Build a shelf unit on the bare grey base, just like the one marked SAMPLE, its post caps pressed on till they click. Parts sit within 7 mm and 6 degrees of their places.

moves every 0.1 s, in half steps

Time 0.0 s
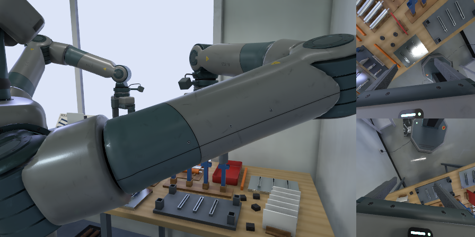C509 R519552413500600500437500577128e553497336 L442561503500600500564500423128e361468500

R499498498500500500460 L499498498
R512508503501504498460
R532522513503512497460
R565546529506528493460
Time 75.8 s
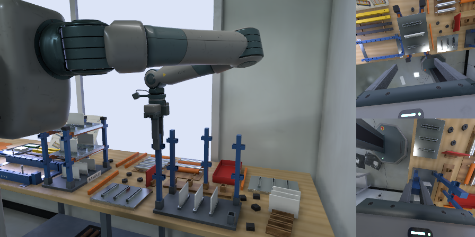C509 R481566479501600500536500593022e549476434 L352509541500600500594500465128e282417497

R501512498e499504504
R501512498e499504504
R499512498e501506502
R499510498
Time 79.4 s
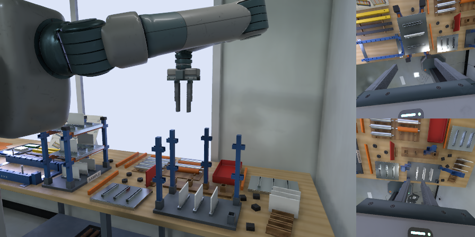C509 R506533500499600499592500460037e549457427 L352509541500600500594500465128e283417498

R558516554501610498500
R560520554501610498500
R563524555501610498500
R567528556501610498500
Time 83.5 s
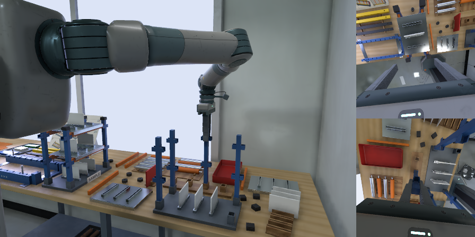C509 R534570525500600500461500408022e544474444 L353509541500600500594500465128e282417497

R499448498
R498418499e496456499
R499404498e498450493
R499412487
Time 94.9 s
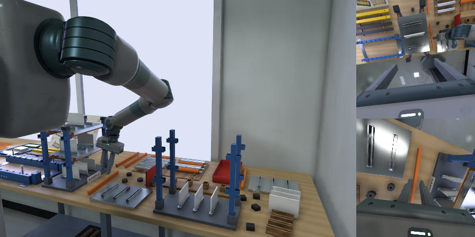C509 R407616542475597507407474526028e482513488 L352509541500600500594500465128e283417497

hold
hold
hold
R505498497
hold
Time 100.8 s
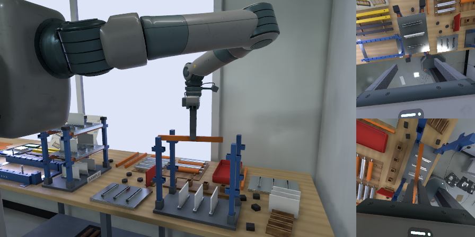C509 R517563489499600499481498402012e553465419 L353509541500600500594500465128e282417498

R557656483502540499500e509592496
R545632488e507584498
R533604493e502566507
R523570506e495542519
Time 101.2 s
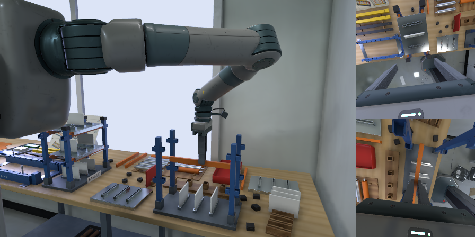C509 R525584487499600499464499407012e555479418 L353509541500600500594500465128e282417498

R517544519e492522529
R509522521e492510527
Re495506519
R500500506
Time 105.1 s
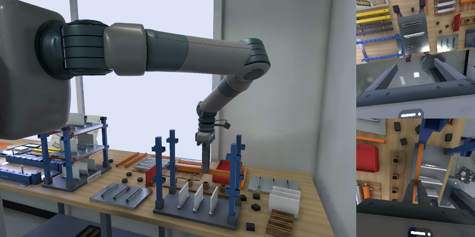C509 R531597497500600500464500407012e552485428 L352509541500600500594500465128e282418497

hold
hold
R501498498500500500500
hold
hold
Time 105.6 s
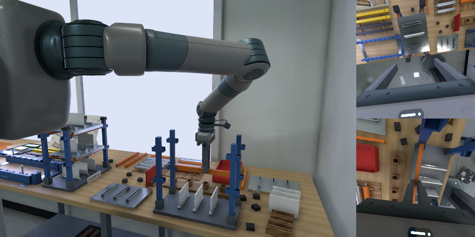C509 R531597498500600500464500407012e552485428 L352509541500600500594500465128e283418497

hold
R499498498500500500516
hold
hold
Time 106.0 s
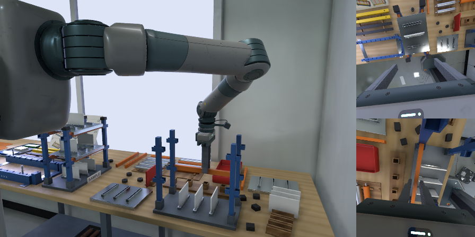C509 R531597497500600500464500407028e552485428 L352509541500600500594500465128e282418497

hold
hold
R499484498
R499462498
R494450507500498500503
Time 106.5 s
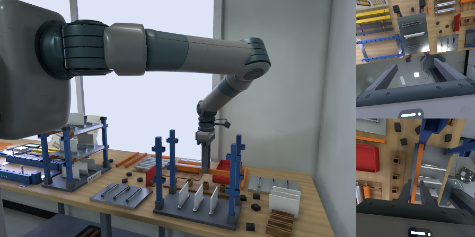C509 R531596497500600500464500407028e552484427 L352509541500600500594500465128e282418497

R490448520500492500500
R476460556500478500500
R460472597500462500500
R445494636500442500500
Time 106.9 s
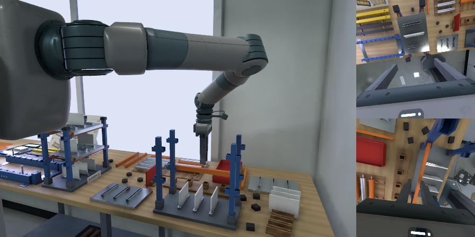C509 R528589505500600500474500403031e550482433 L353508541500600500594500465128e282418497

R437516659501428498500e414526652
R436538654501424498500
R440552639502428499500
R451550607502444499500
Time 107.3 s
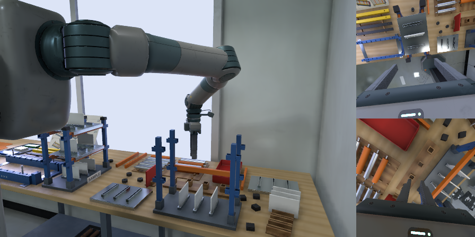C509 R519592528500600499509499400031e536487456 L352509541500600500594500465128e283418497

R464542577502460501500
R478524548502476499500
hold
R498504508
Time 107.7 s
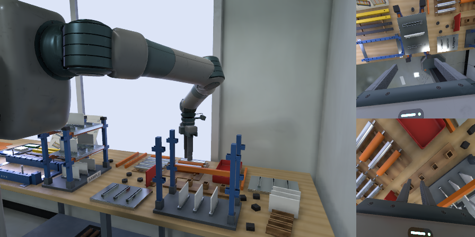C509 R513599541500600500532499405031e527493465 L352509541500600500594500465128e282418497

hold
R501500498
hold
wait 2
R503498497
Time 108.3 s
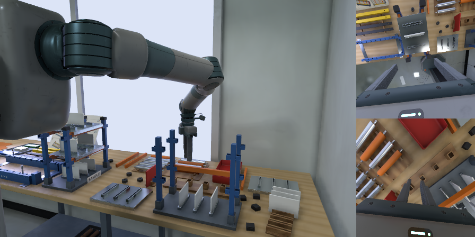C509 R513599541501600500532500405031e526494466 L352509541500600500594500465128e282418497

R503496497
hold
hold
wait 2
B501497500
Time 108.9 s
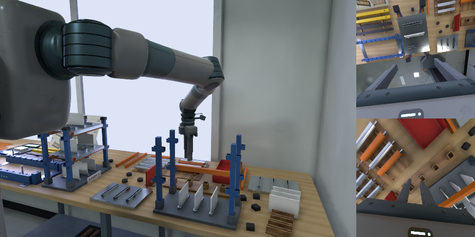C509 R513599541501600500532500405031e527493465 L352509541500600500594500465128e282418497

B505489500
B510478500
B514467500
B517459499
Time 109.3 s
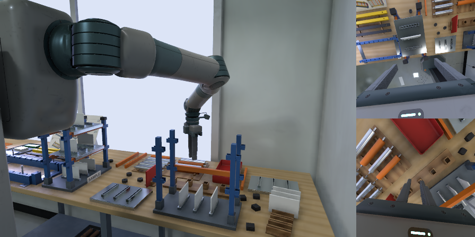C509 R522598542501600500532500405031e536494466 L360509542501600500594499465128e292417498

B520452499
B523446499
B525442500
B526441500
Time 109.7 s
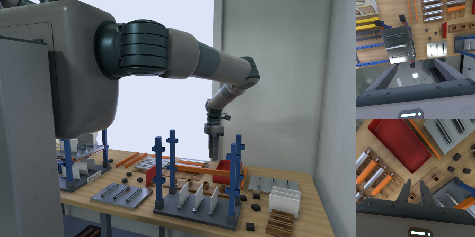C509 R545599542501600500532500405031e561494467 L384509542500600500594500465128e317418499

B525441499
B524442499
R501498496 B523446499
B521451499
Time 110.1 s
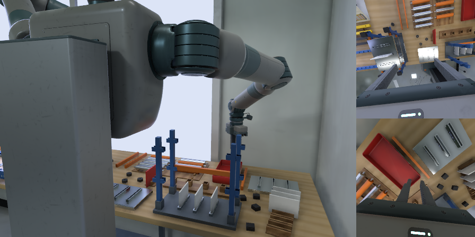C509 R573599544501600500532500405031e589493467 L412509544500600500594500465128e345418500

B518458499
B515466500
B511475500
B506485500
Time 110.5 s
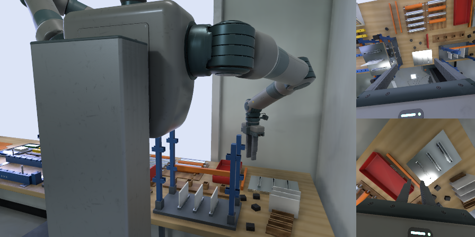C509 R594599544500600500532500405031e606493468 L433509545500600500593500464128e362418501

hold
hold
hold
hold
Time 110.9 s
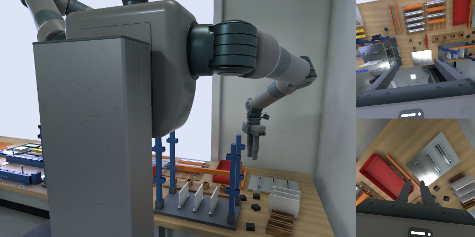C509 R594599544501600500532500405031e608493468 L433509544500600500593500464128e363418501

hold
hold
hold
hold
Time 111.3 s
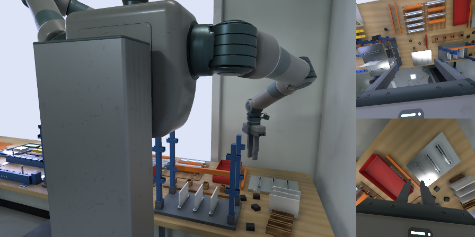C509 R595599544501600500532500405031e607494468 L434509545500600500593500464128e363418501

hold
hold
hold
hold
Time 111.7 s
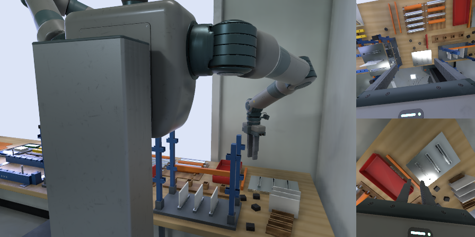C509 R595599544501600500532500405031e607493468 L433509545500600500593500464128e363418501

hold
R498508506501488496494
R495518517505474491500
R492528529509452484500
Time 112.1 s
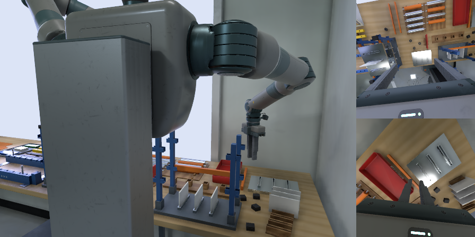C509 R595600545502600501537500407025e606494469 L434509545500600500593500464128e363418501

R490532537514436479500
R486532542519422476500
R488530544522416475500
R486532542523418477500
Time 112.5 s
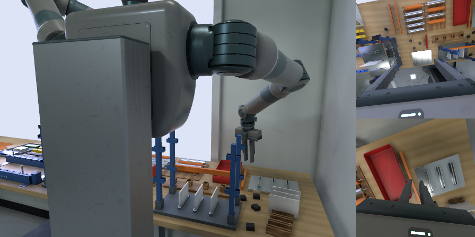C509 R593605551511599511566501425025e603496471 L433509545500600500593500464128e363418501

R487534540524426482500
R487534532520440487500
R491534524517454492500
R494532515511472497500
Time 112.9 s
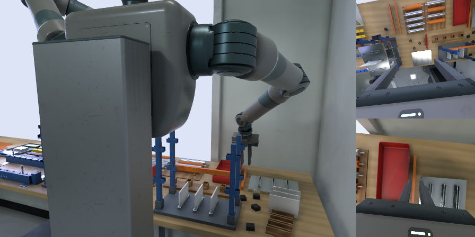C509 R591612558513595529592499460025e603500471 L434509545500600500593500464128e363418501

R498534506e489528503
R498526499e488520505
Re490512506
hold
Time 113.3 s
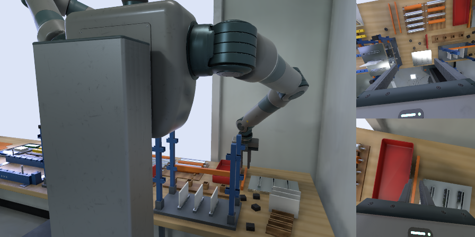C509 R590617559512594532594500465025e602503471 L434509545500600500593500464128e363418501

hold
hold
R501516496
R501536498
R501556498501500498500
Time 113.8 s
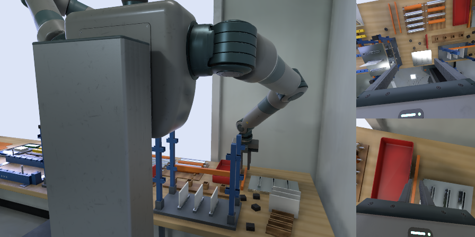C509 R591619559512594532594500465025e601505471 L434509545500600500593500464128e363418501

R499564498
R501560496
R499548496
R501530496
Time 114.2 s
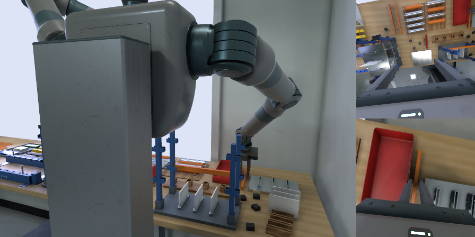C509 R591629559512594532594500465025e597513472 L434509545500600500593500464128e363418501

hold
hold
R499498498500500500475
R501498498
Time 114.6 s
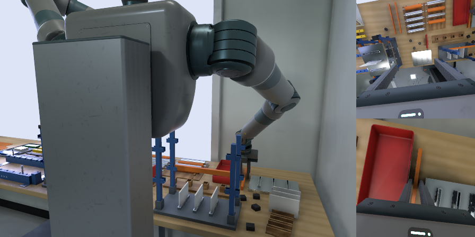C509 R591631559512594532594499465025e596514472 L434509545500600500593500464128e363418501

hold
hold
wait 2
R499470496
R497438495500498500500e521454500
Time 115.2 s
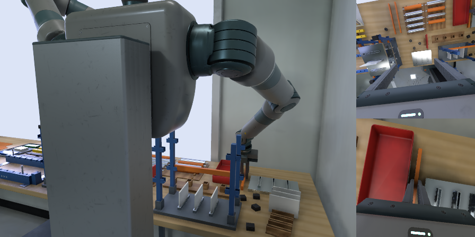C509 R591631559512594532594499465012e597514472 L434509545500600500593500464128e363418501

R484390489500480500500e544416492
R464358480500460500500e560392477
R441346465499432502500e568388465
R420354451499410502500e564396458
